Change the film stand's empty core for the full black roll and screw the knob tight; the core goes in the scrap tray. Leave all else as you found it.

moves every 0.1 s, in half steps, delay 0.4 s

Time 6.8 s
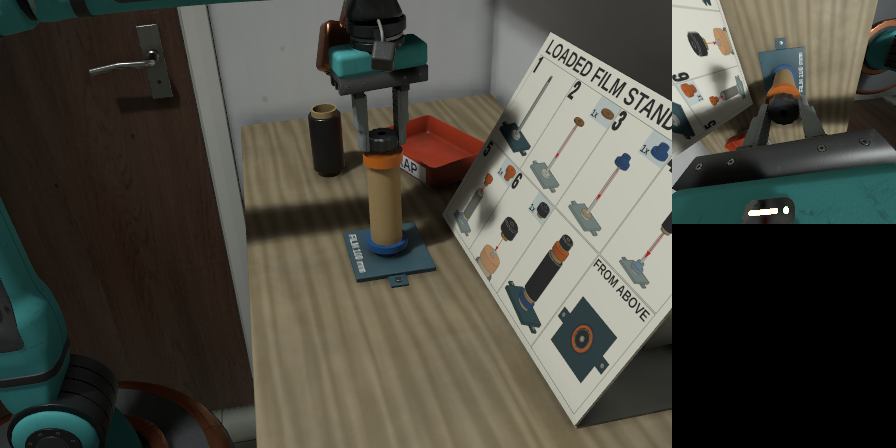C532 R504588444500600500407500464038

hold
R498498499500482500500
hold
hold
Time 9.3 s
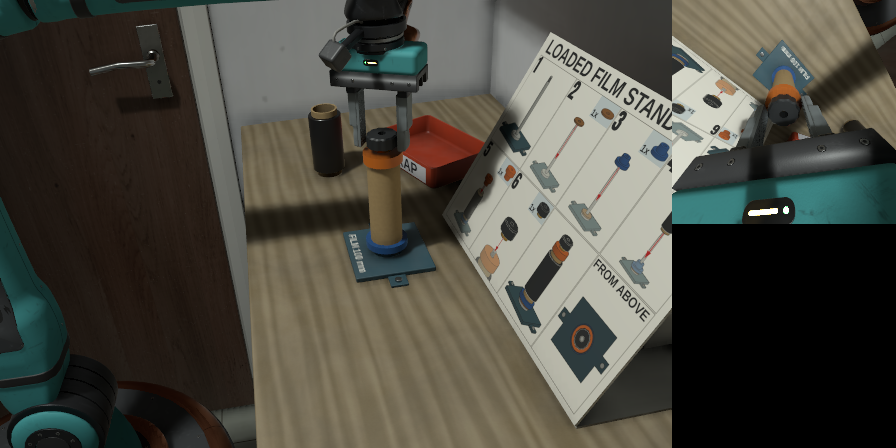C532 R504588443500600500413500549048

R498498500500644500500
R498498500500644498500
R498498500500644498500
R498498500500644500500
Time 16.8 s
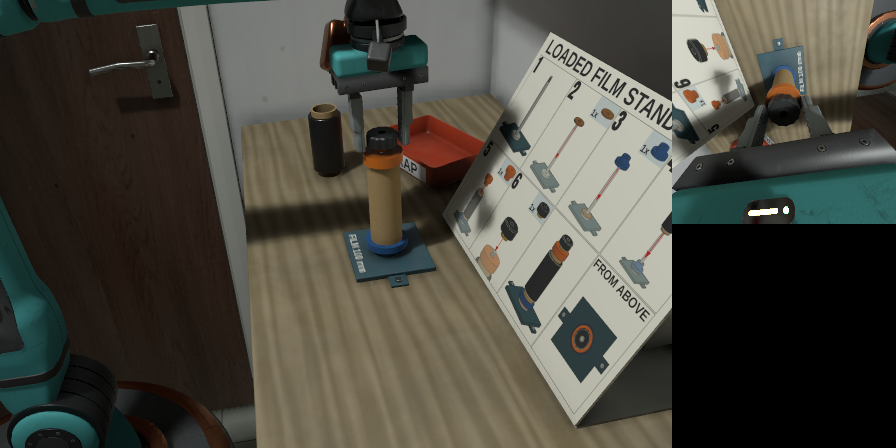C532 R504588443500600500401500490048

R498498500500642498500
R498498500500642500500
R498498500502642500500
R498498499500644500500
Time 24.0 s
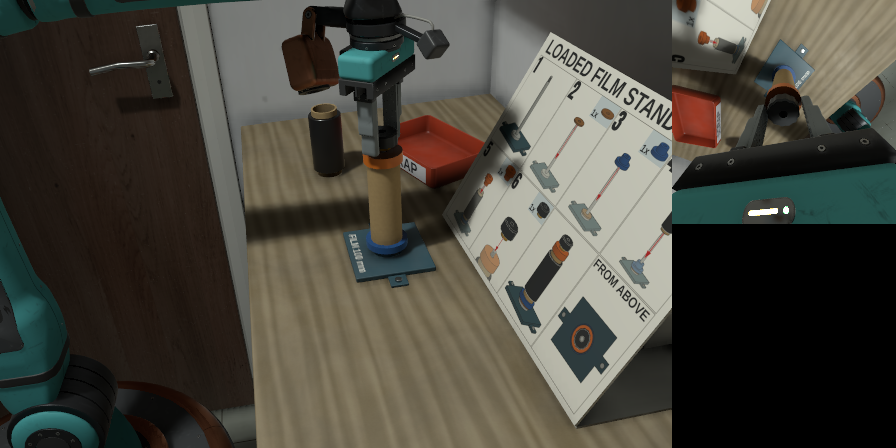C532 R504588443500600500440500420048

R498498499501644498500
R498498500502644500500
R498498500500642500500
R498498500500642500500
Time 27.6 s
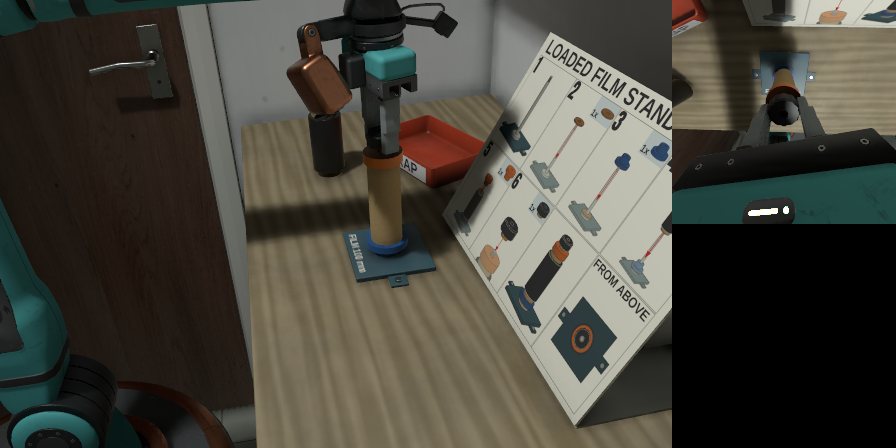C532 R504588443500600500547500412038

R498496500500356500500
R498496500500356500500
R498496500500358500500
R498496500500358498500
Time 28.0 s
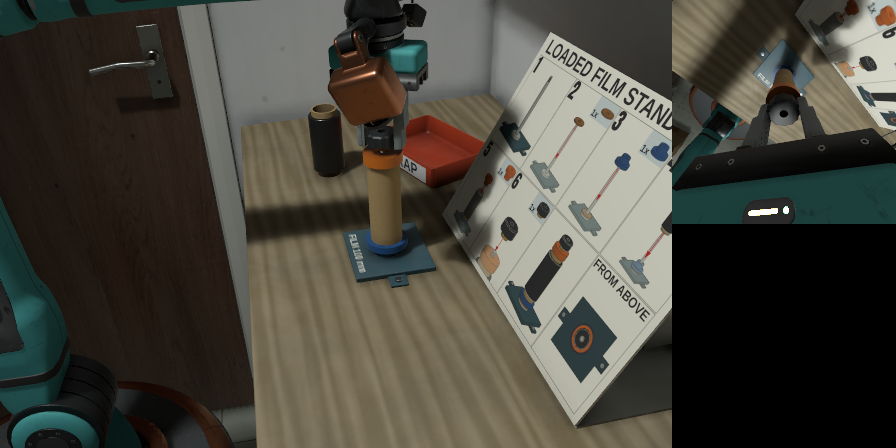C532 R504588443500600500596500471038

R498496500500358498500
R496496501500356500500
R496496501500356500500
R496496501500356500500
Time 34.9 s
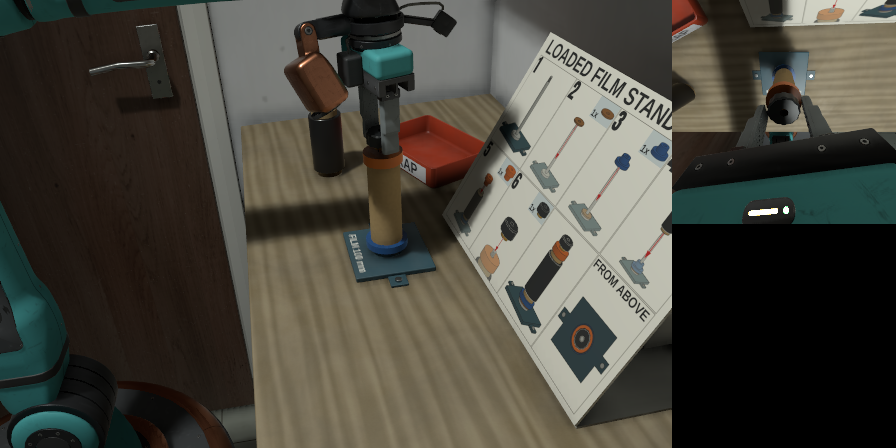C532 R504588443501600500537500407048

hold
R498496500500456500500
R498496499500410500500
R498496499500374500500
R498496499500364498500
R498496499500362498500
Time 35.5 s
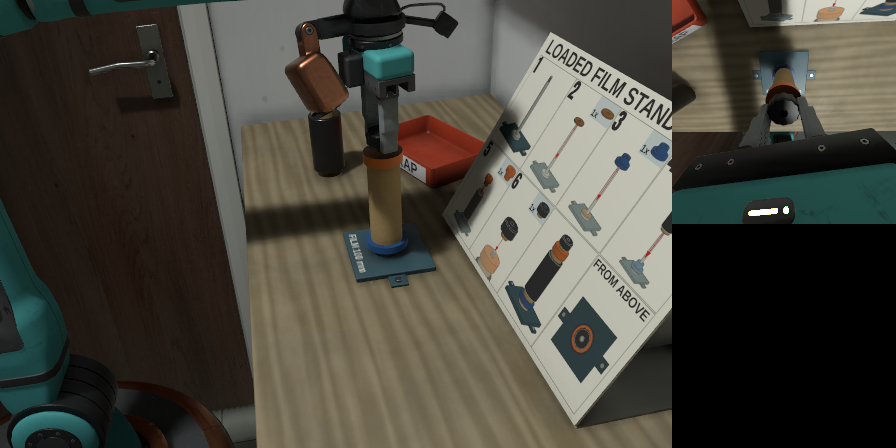C532 R504588443500600500536500407038

R498496500500362500500
R498496500500362500500
R498496500500362500500
R498496500500362498500
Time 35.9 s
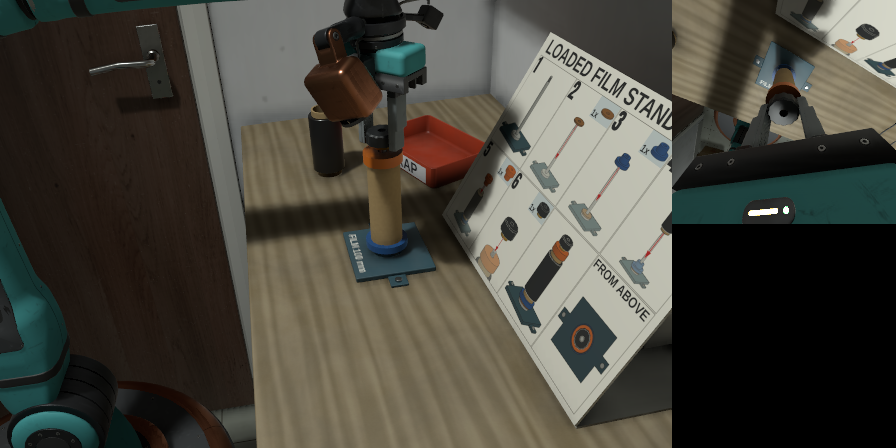C532 R504588443500600500582500442038

R498496500500362500500
R496494501500362500500
R496494501500362500500
R496492501500362500500
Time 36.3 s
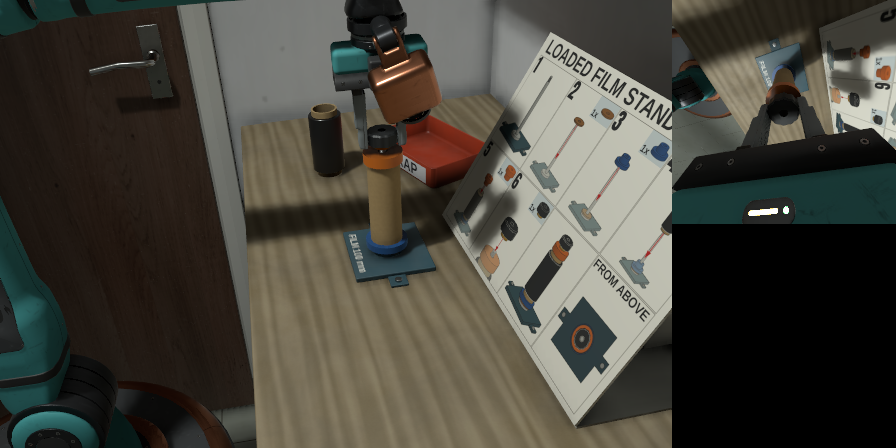C532 R505588443500600500598500517038

R496492501500362500500
R496494501500362500500
R496494501500368500500
R496496501500404500500
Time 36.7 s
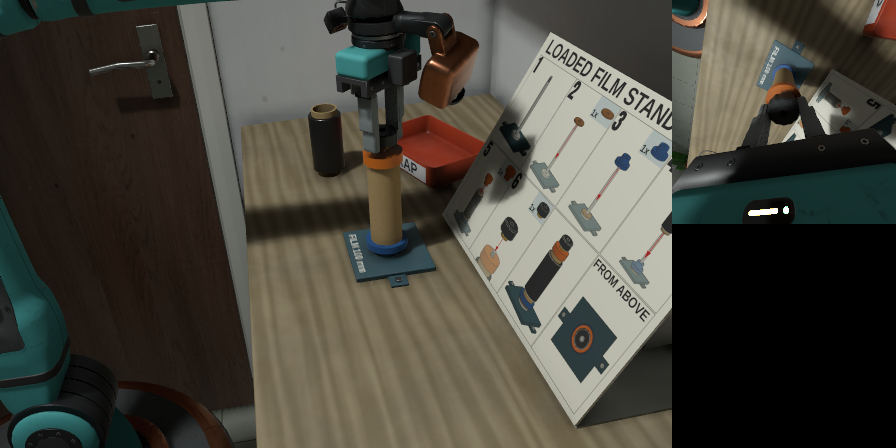C532 R505588443500600500557500582038

hold
R498498500
hold
hold
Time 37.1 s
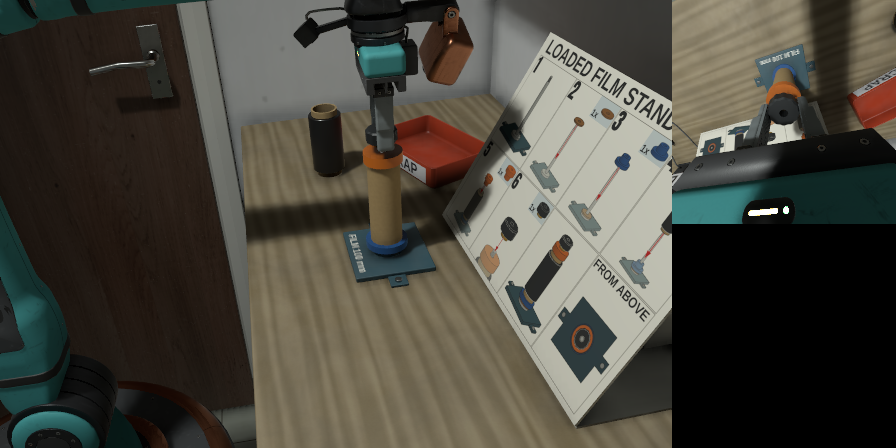C532 R505587443500600500482500598038

hold
R498482499
R494466493500504500500
R485462473500510500500
R475472449500516500500
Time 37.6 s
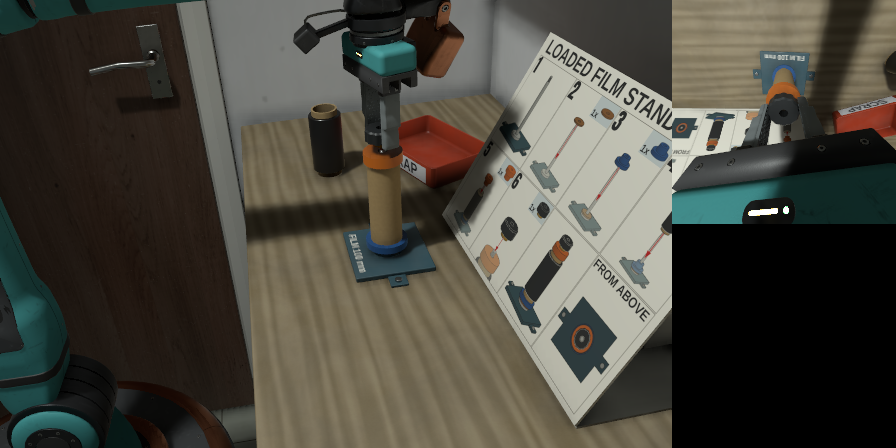C532 R504587443500600500460500592038

R461500421500524500500
R454526402500530500500
R451552397500534500500
R451568399500534500500
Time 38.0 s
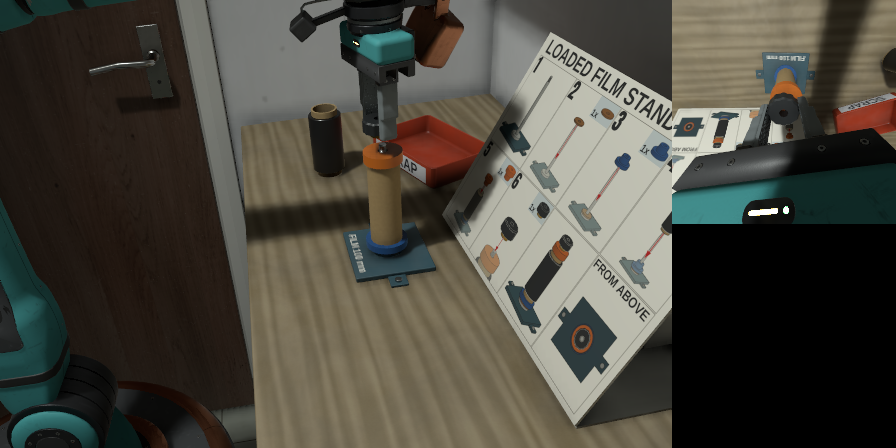C532 R503582441500600500463500593038

R456584408498534500500
R460596415498534500500
R467606428498534500500
R472614439498534500500
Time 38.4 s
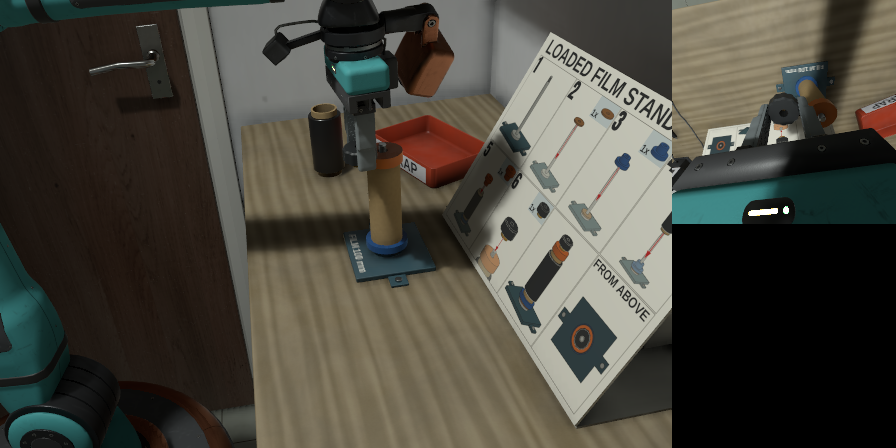C532 R496587426500600501479499598038

R478618456498532500500
R482614470498530499500
R489596482498526499500
R494570491500520498500
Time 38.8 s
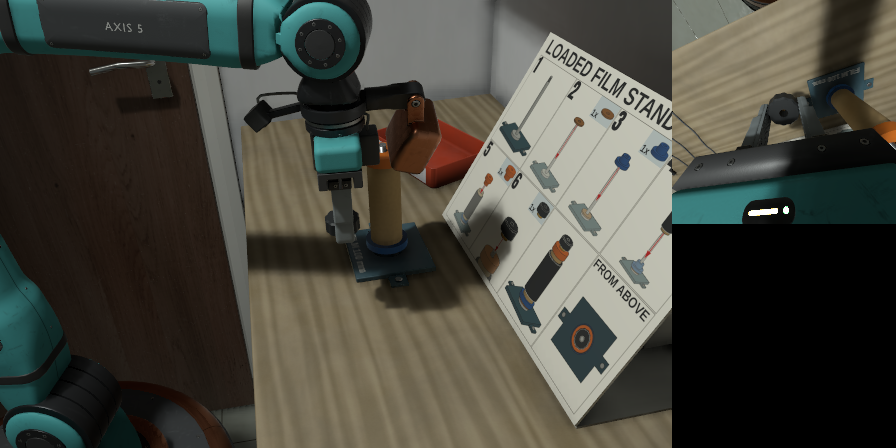C532 R490603412500600501498499600038

R497540497
hold
hold
hold
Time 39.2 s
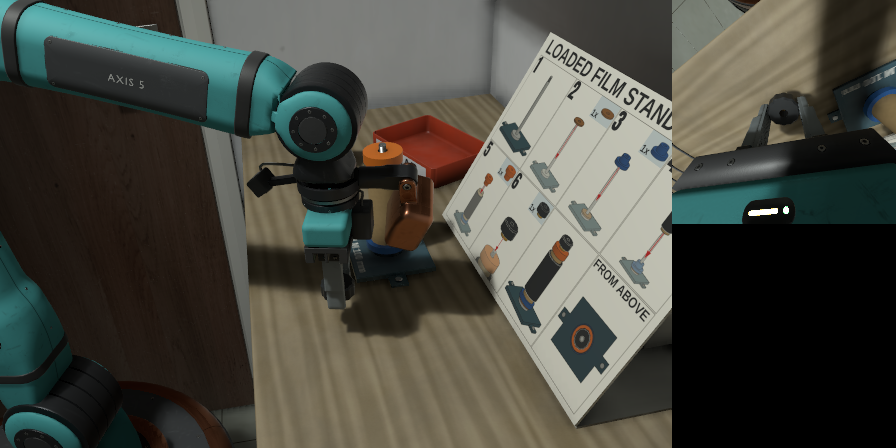C532 R488621407500600500515500599038

hold
R498508500
R499518502
R499526502
R498524500
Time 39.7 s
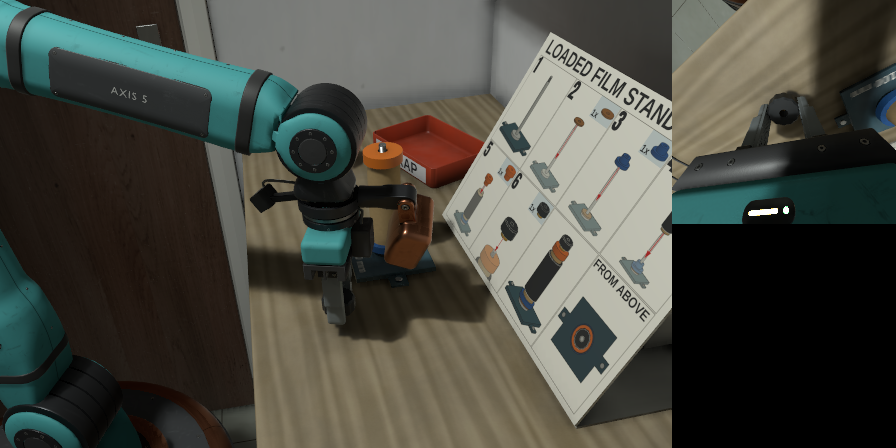C532 R488625407500600500518500598038

R498516500
hold
hold
hold
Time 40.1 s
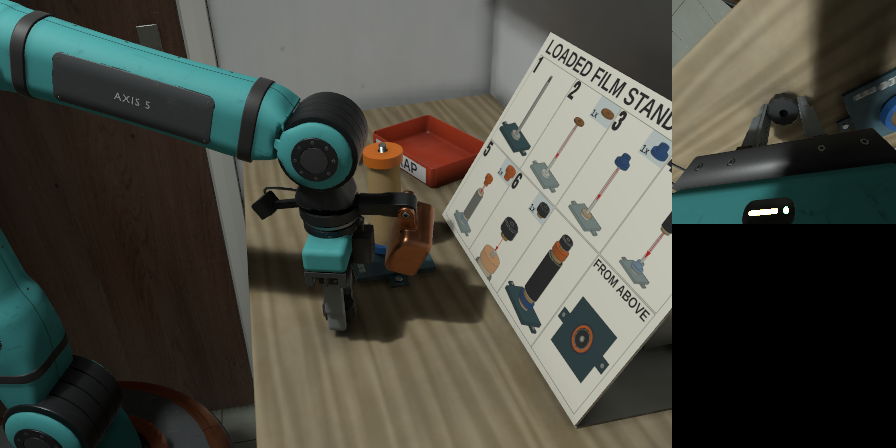C532 R488628407500600500518500598038

R498500500500500500520
hold
hold
hold
hold
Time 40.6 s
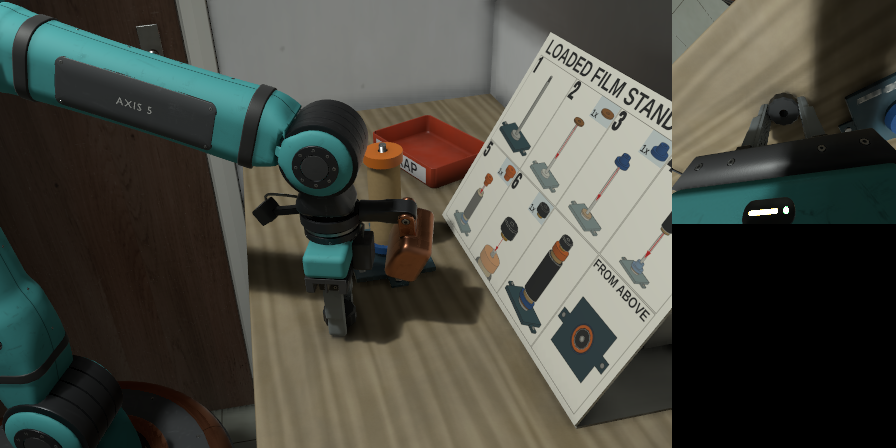C532 R488630407500600500518500598038

hold
R498478500
R498454500
R500420502499496494500
R503396505499492488518
R507380513497488482500
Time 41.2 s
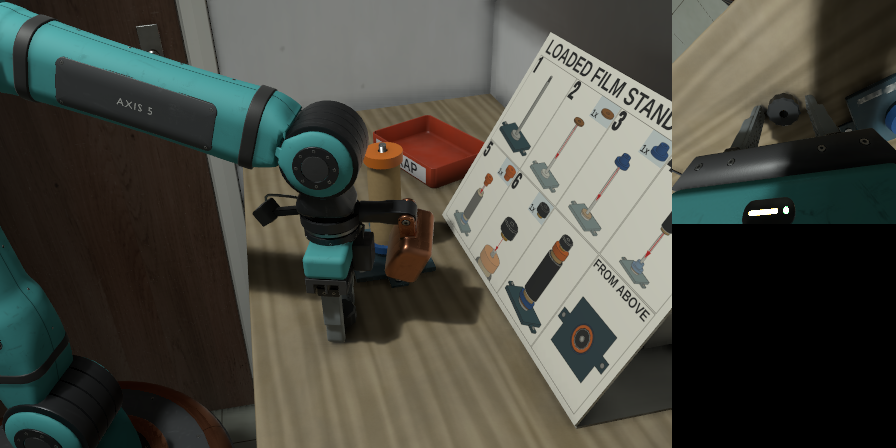C532 R488630407500600500518500598058

R509372520497484480500
R517372533496484478500
R522374546498484478500
R528384561498484478500
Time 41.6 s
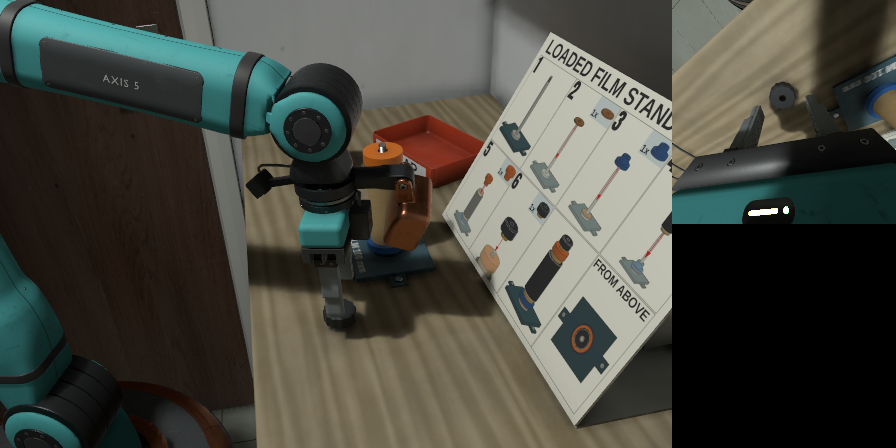C532 R489617408504600500516500599070

R533394574499482480500
R539410589501482479500
R545426602501484479500
R547452610502484477500
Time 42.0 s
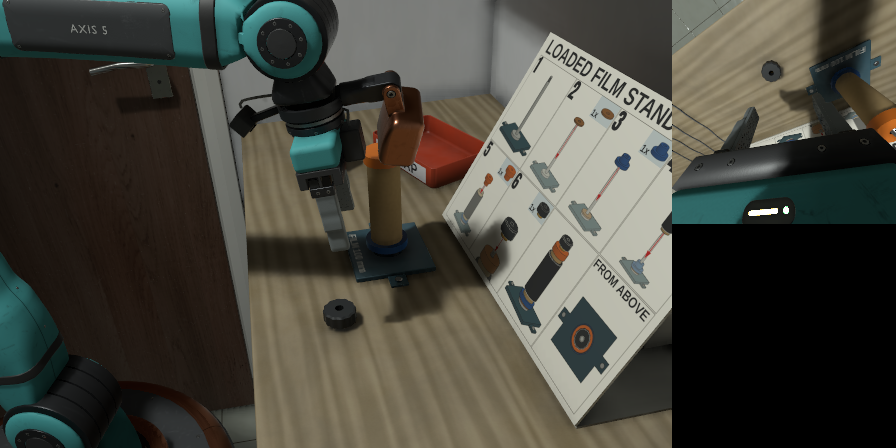C532 R492596413516599499507500600076

R545476610503484479500
R538506591503486481500
R528530567502490485500
R516552537502494491500
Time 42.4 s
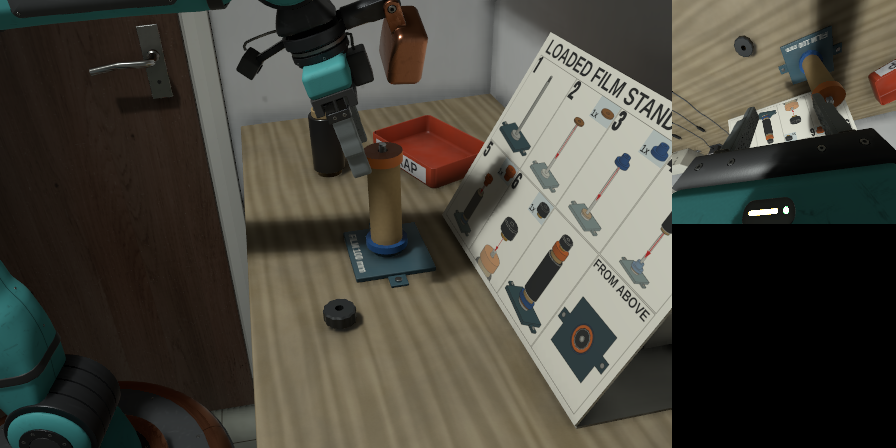C532 R498582428528596500497500600076

R504562517
R501562504
R498552500
R498534500
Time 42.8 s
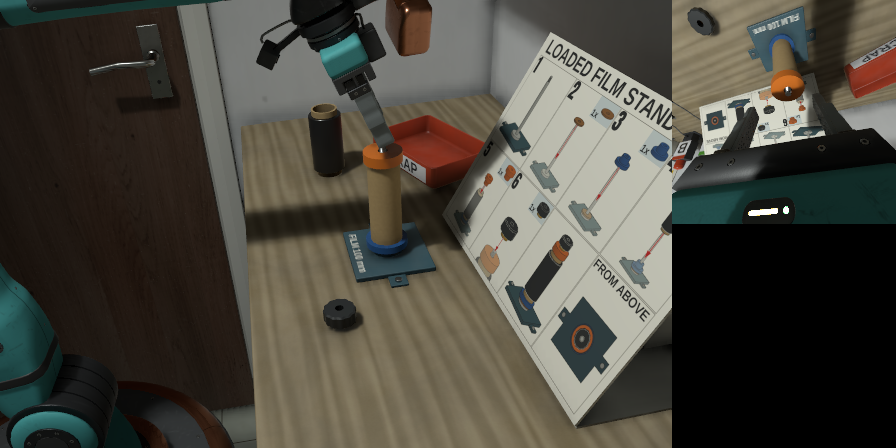C532 R505583442537593503490500599076

R498516500
hold
R498500499500500500460
hold
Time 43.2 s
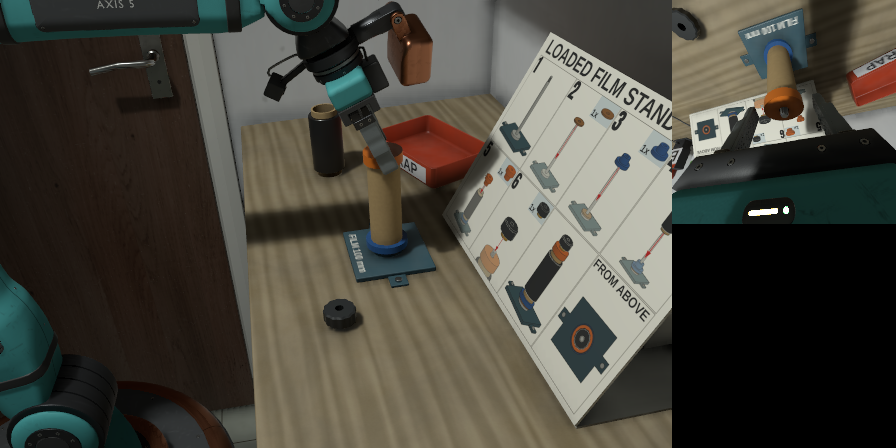C532 R505593444538593504489500599076

hold
R498498500
hold
hold
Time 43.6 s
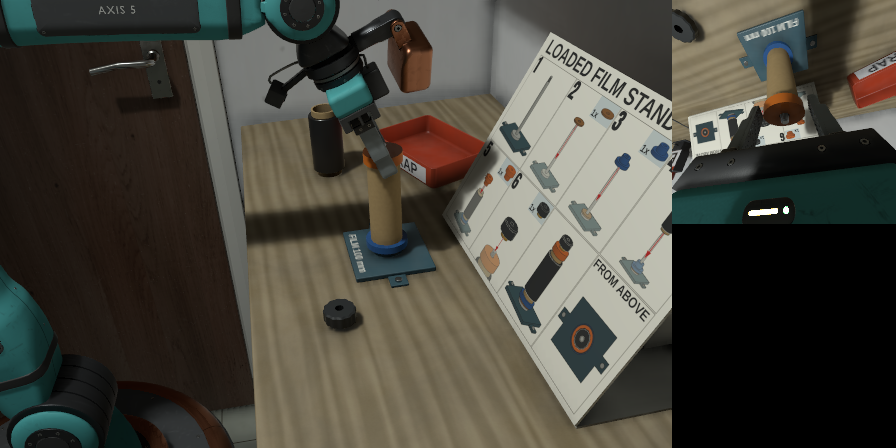C532 R505594444538592504489500599053

R498478500
R498458500
R498438500
R498430499
R499430490
R500438475500504500500
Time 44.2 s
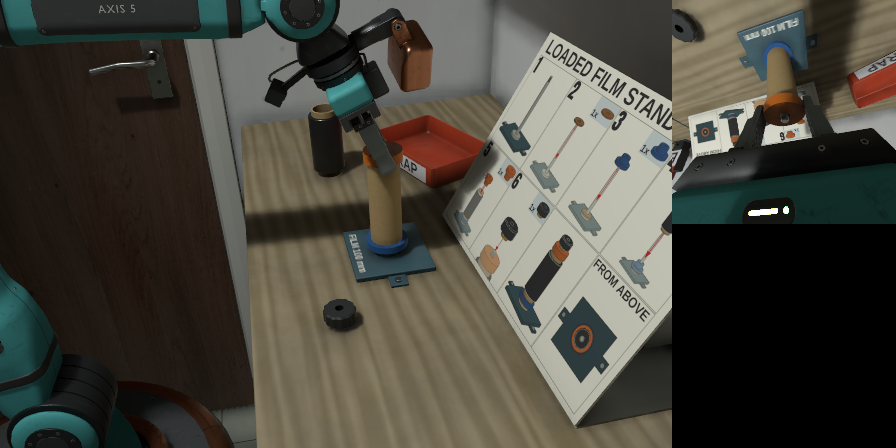C532 R505593444538593504489500599051

R505466445500508500500
R509498415500512500500
R513534396500514498500
R513562387500516498500
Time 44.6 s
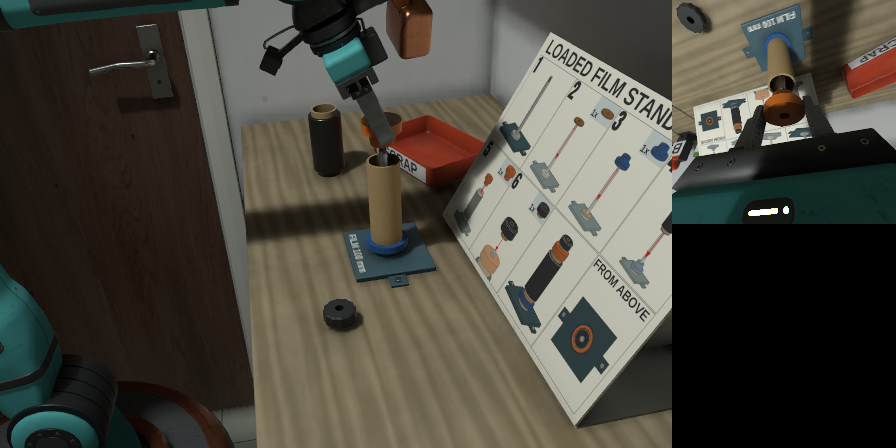C532 R505582443538593504489500599051

R510584392500518500500
R510598402498518500500
R509612415498518500500
R507620430498518499500
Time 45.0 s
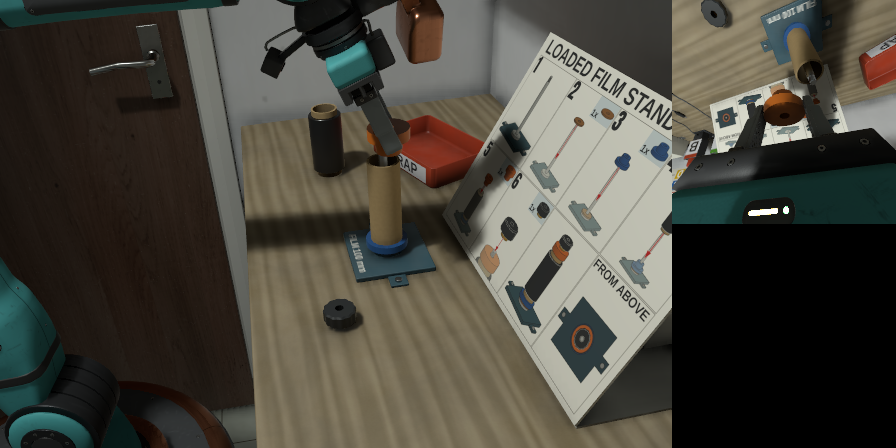C532 R507582430538592502495499600051

R503624448498516499500
R501620463498516499500
R498602478500512500500
R497576488500510500500
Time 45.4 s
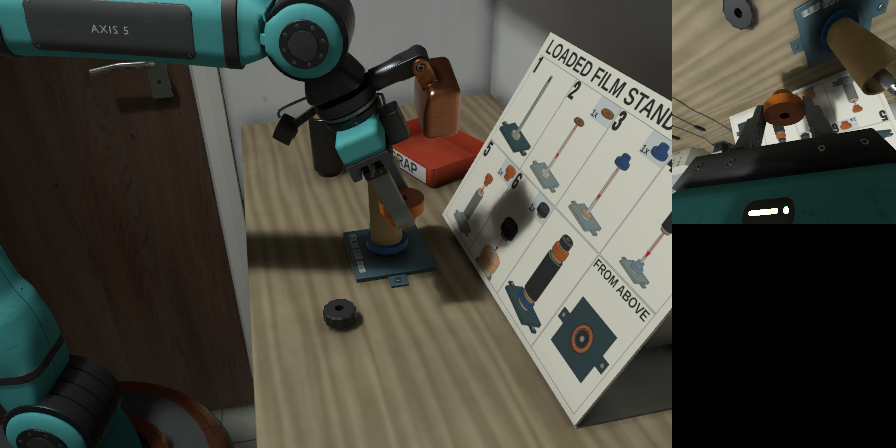C532 R509599414538593499505499600051

R497544497
hold
hold
hold
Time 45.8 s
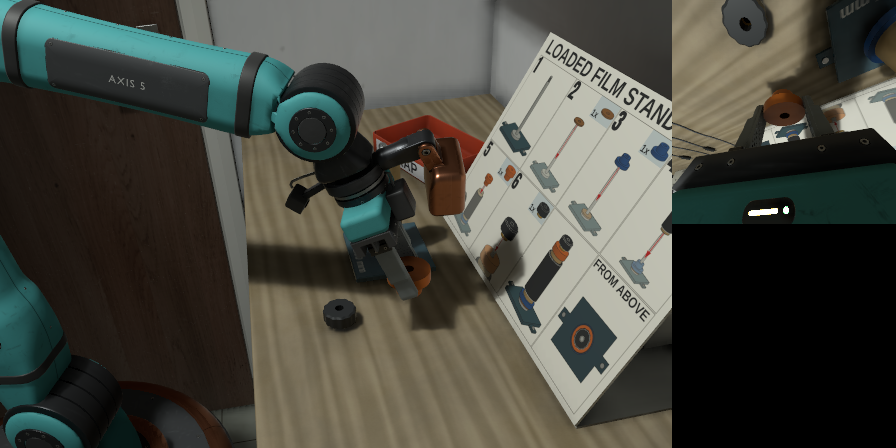C532 R510618408538592495514500599051

hold
R498508500
R500518500
R500524500
R500522500
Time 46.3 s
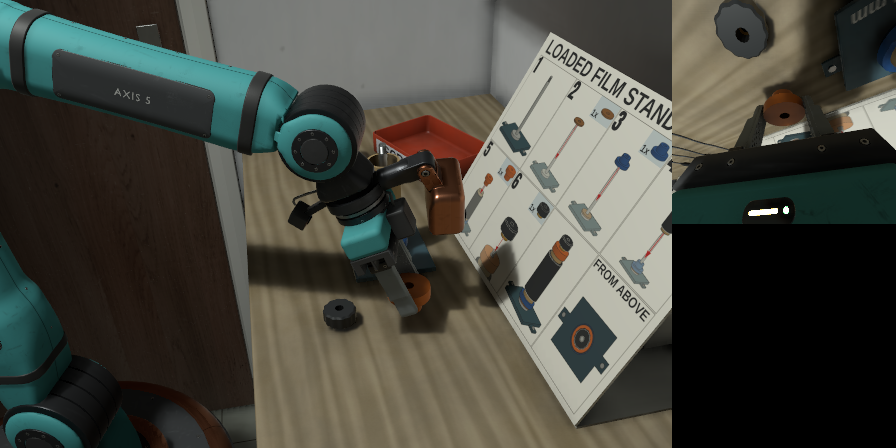C532 R510622407538592494516500599051

R498514500
hold
hold
hold
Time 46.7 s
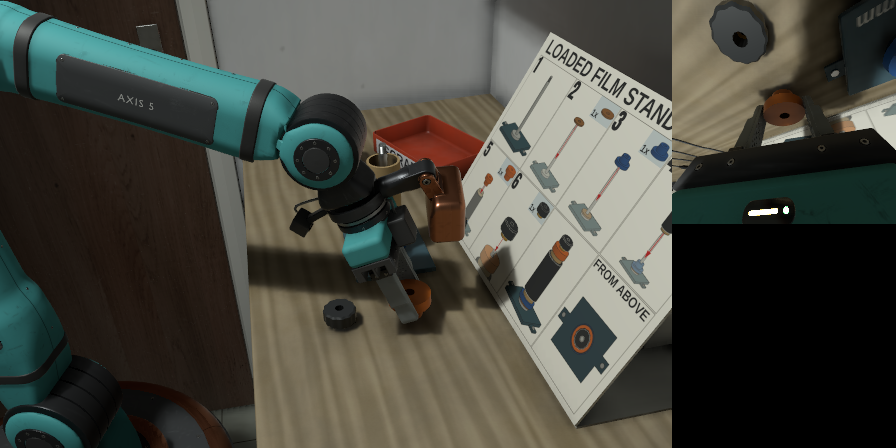C532 R510625407538592494516500599051

R498498500500500500521
hold
hold
hold
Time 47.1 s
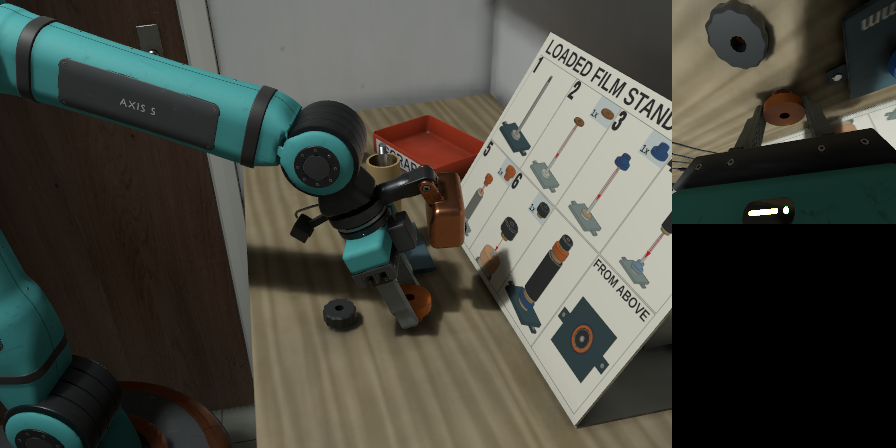C532 R510627407538592494516500599051

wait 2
R498476499
R498450500
R497414503500496500500
R498386509500492500500
R496368517500486500500
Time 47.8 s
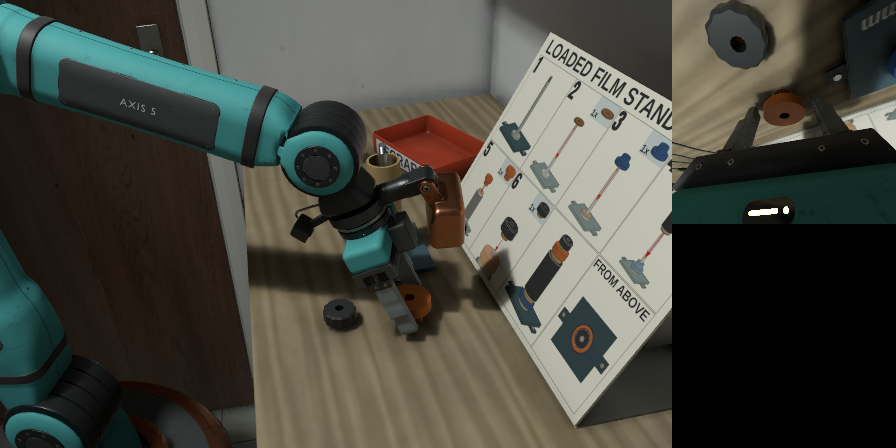C532 R510627407538592494516500599072

R495362528500484500500
R492364543500484500500
R492370558500484500500
R491382579500484500500
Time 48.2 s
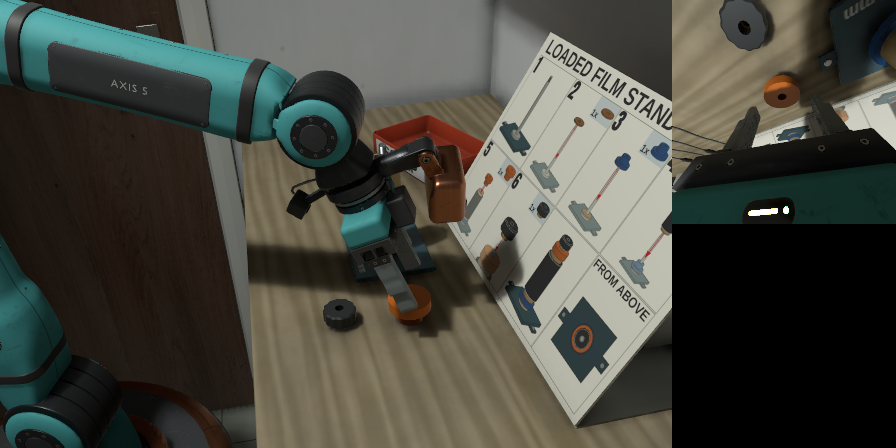C532 R510616408538592495514500599072

R487398596500484500500
R486428615500484500500
R484458624502484500500
R486502615502484500500
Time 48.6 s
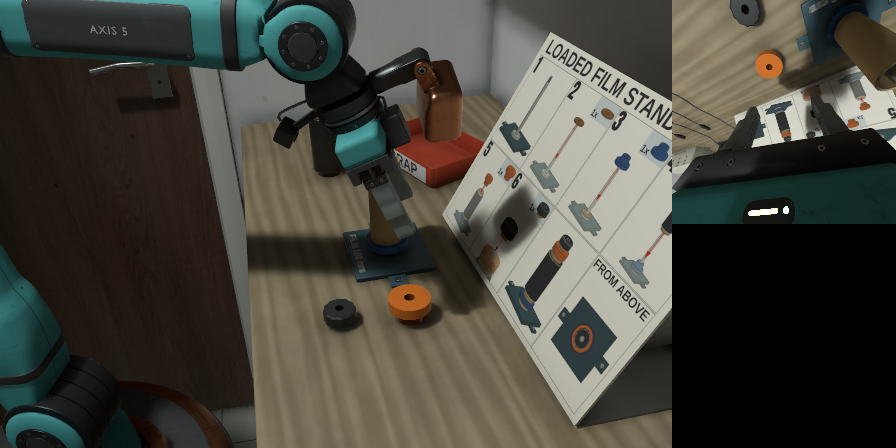C532 R509594414538592498505500600072

R487536594502486500500
R492562558502490500500
R495574530
R498576509
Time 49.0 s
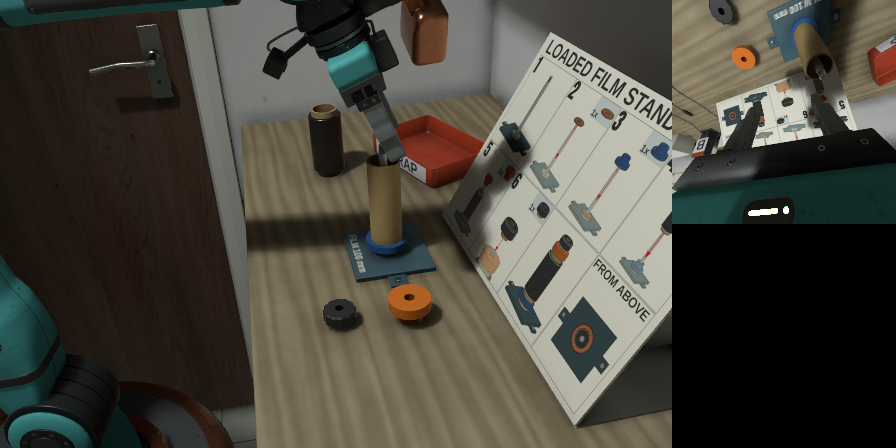C532 R507580431538592501496501600072

R499574502
R498568500
R496558501
R498538499
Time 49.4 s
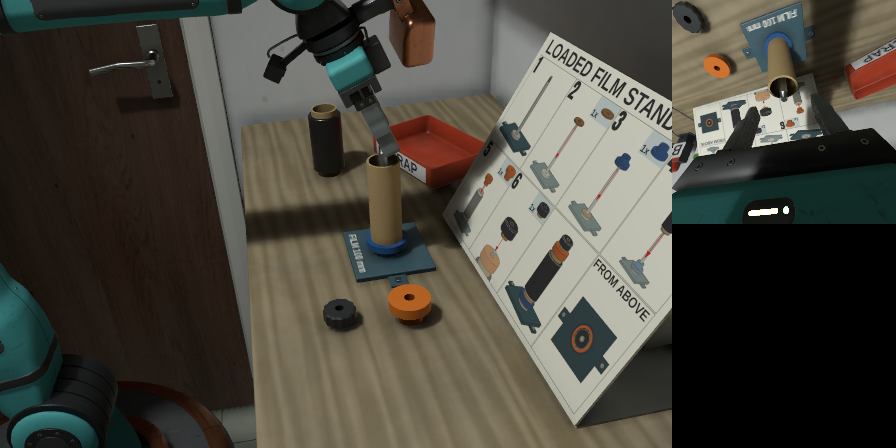C532 R506588443538592504489500599072

hold
R498504499
R498500500500500500468
R498498500
